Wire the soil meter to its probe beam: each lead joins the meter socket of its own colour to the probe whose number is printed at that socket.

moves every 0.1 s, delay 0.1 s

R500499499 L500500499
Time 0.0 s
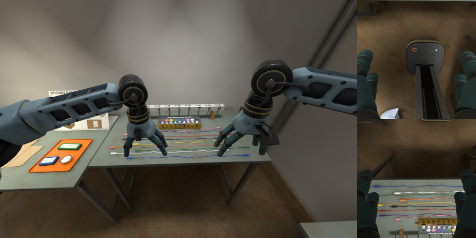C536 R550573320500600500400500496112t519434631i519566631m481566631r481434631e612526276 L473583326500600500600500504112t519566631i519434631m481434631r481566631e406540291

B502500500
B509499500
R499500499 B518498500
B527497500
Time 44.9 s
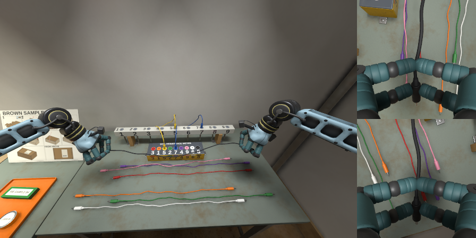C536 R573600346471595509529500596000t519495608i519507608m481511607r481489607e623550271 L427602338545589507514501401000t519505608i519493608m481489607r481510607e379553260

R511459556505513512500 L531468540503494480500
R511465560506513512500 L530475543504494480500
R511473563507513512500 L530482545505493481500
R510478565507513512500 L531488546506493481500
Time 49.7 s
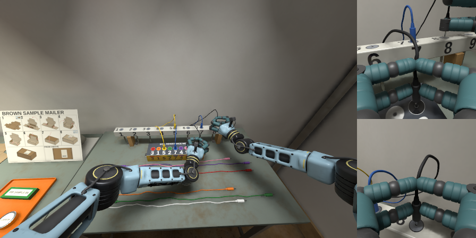C536 R554602399459497591591500541000t519495608i519507608m481511607r481489607e609567288 L530619374533499594594503467000t519505608i519493608m481489607r481510607e448587296

hold
hold
hold
R499503499t500510492i500484486m500486489r500515489 L499504499t500490492i500515487m500515489r500486489
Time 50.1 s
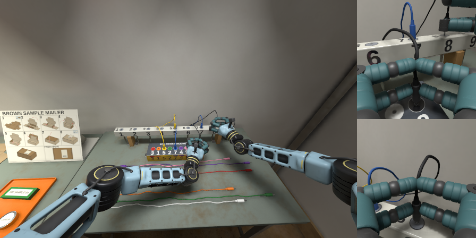C536 R554603399459497591591500541000t519495608i519507608m481511607r481489607e608568289 L530620374533499594594503467000t519505608i519493608m481489607r481510607e448588295

R499506499t500511491i500483485m500485488r500515488 L499507499t500489491i500516486m500515488r500485488
R499509499r500515488 L499510499
R499510500 L499510500m500515488
R499511501r500515488 L499512501
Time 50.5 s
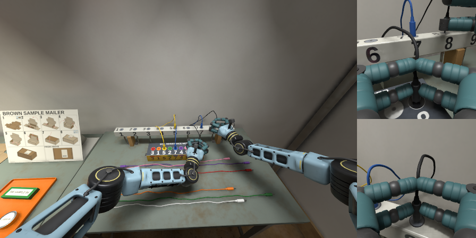C536 R554605399459496591591500541000t519495608i519506608m481511607r481490607e607569290 L530622375533499594594503467000t519505608i519493608m481489607r481510607e449589295

R499513501 L499513501
R500512501 L499511502
hold
L499509501
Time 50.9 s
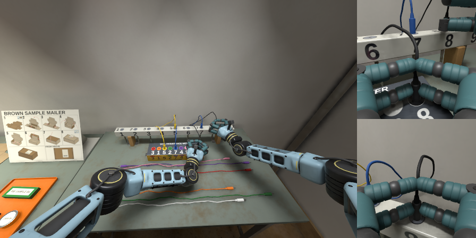C536 R554606401459496591591500541000t519495608i519506608m481511607r481490607e607570292 L531624376533499594594503467000t519505608i519493608m481489607r481510607e451590296

Rm500484487r500515487
hold
Lm500516487
hold
R499506500t500509493i500485487m500486489r500514489 L499506501t500491492i500514487m500514489r500487489
R499501499500499500500t500501497i500494494m500493495r500507495 L499501500t500499497i500506494m500507495r500494496
R499498498t500492500i500505499m500502500r500498500 L499499499t500508500i500495500m500498500r500503501
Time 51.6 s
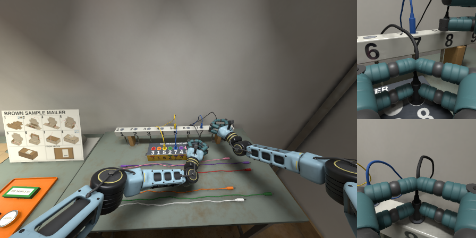C536 R555606401459497591591500541000t519495608i519506608m481511607r481490607e607570292 L531624376533499594594503467000t519505608i519493608m481489607r481510607e451589296

Rt500489502i500510501m500505502r500494502 L499498498t500511501i500491501m500495501r500506502
R500498496t500489502i500511501m500505501r500494501 L498498496t500511502i500490502m500495502r500506502
R501497493m500505501r500495501 L497497494t500506501i500491502m500495502r500505502
R504495487498500499500t500498500i500503501m500502501r500498501 L495495486500503500500t500502501i500497501m500498501r500502501
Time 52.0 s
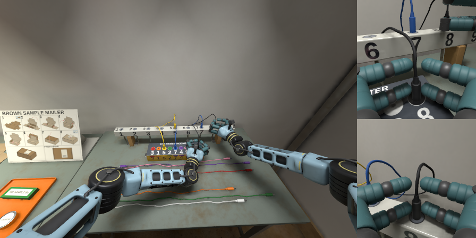C536 R554606399458497591591500542012t519485609i519513609m481514609r481485609e607569289 L530623374533500594594503467012t519515608i519486608m481485608r481514608e449589294

R508495478492499496500 L492495477499510501500
R510490471487497493500t500501500i500499500 L490485470497516501500t500499500i500501500m500501500
R512480467484494492500m500499500r500501500 L489468470496520502500
R510469467484491492500 L490452473496521502500
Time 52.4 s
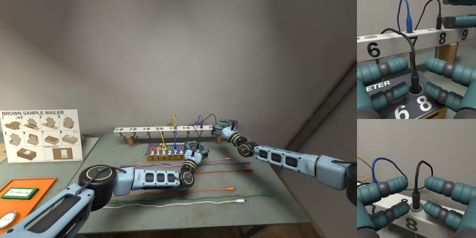C536 R557605393458505590591500542017t519483609i519517609m481517609r481483609e613566284 L528622368541502591591503459017t519517609i519483609m481483609r481517609e440587296

R508462469485489492500 L490441479496521502500e451448509
R505465468486488492500 L483442480495521503500e453438505
R502472466486488492500 L469451478495521504500e445440494
R498482462487487491500 L455464474494521505500
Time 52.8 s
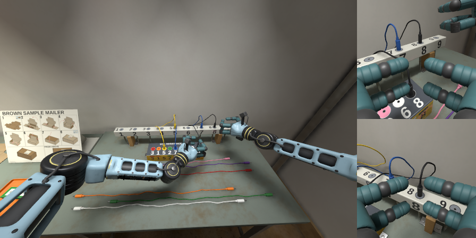C536 R561595383450525583585500552016t519484609i519516609m481516609r481484609e622556272 L525605360561508579579503438016t519516609i519484609m481484609r481517609e423571299

R495489461488487491500e509493478 L446476472494520505500e455473480
R493496461488486490500e507495482 L441485471494520506500e435480456
R493500462489486490500e505496485 L440492470493519508500e438491450
R494504462489485490500 L438496471493518510500
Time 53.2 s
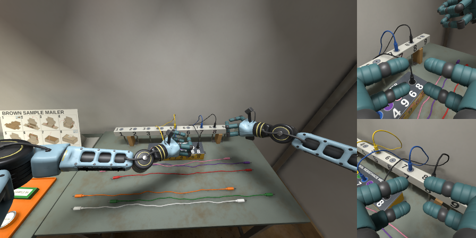C536 R560590370442542570577500564016t519484609i519516609m481516609r481484609e626553264 L510595350577517562562502422016t519516609i519484609m481484609r481517609e402557290

R494506462489485490500 L439500470493517512500
R494507463490485490500 L439502471492515514500
R494508464490486489500 L439504471492513515500
R495510464491486488500 L439506472492512516500
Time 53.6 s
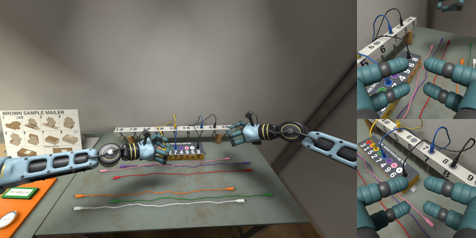C536 R558593357437556554565500576016t519484609i519516609m481516609r481484609e628554259 L490595340584532544546502411016t519516609i519484609m481484609r481517609e385555272

R494510464491486488500 L439507472492511517500
R495511464492486488500 L439508472492509519500
R495512464492486487500 L439509472493508520500
R495513464492486487500 L439511472493507520500
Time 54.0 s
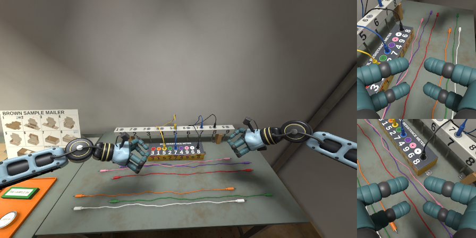C536 R557597343439570536550500586016t519484609i519516609m481516609r481484609e628554257 L467598329580553529533501406016t519516609i519484609m481484609r481517609e377553252

R496514465493486487500 L439512472493507520500
R496515465493486486500 L438513472493506520500
R497516465494486486500 L438515472494506521500
R497518464495486486500 L438516472495506521500
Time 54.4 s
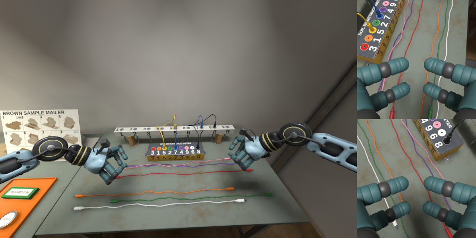C536 R555602331446582521536500593016t519484609i519516609m481516609r481484609e628554257 L446603319568571519526501403016t519516609i519484609m481484609r481517609e375556239

R498520464495487485500 L439518472495506521500
R499523465496487485500 L440521472495506521500
R501527467496488485500 L441525473495506522500e502508477
R503534470497488485500 L444533475495506522500
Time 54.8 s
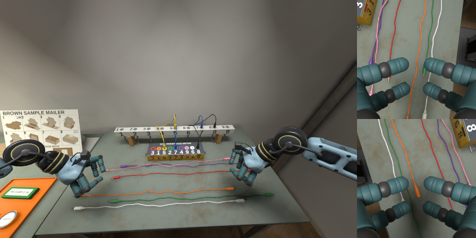C536 R555609320457590510523500597016t519484609i519516609m481516609r481484609e628554257 L428609311553584512520502402016t519516609i519484609m481484609r481517609e375558232

R506542473497488484500 L450542478496506522500
R510549479498488484500e497502516 L460550482496505521500
R512553485498489483500e495502522 L471554486497505521500
R513550491499489483500e491501528 L481551491497506522500
